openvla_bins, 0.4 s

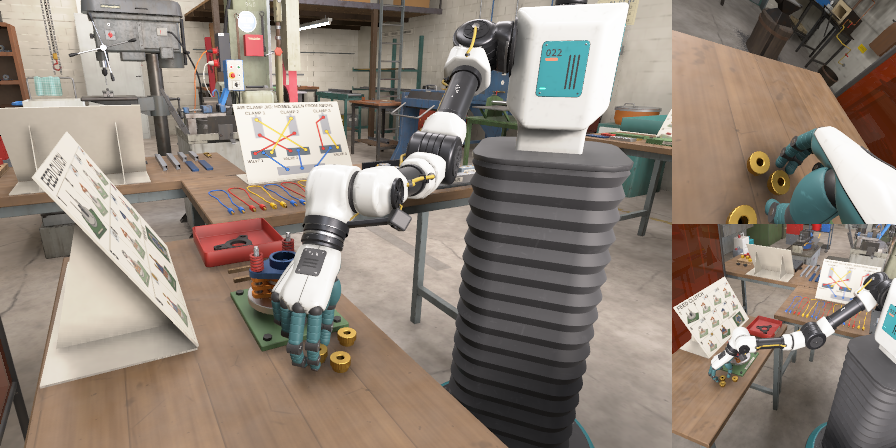R -26 170 600, 0 95 32, -35 30 -89, 37, tips 15 21 124, 23 73 126, 6 73 125, -10 40 66, -22 39 60. Base. Camera 373, 1 -95 -33

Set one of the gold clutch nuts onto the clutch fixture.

128 128 128 128 128 128 71 128 132 128 128 123 128 128 124 128 128 128 128 128 128 128 128 128 128
